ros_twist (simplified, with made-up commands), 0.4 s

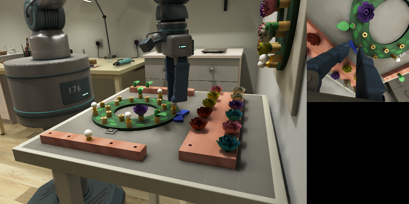R 685 -125 857, 1 0 -100, -72 70 0, 23. Camera 942 -617 1024, -52 80 -31, 84 53 -5

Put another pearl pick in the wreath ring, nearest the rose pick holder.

twist: {linear: {x: 0.000, y: 0.001, z: -0.008}, angular: {x: 0.00, y: 0.00, z: 0.00}}
gripper: {position: 0.023}
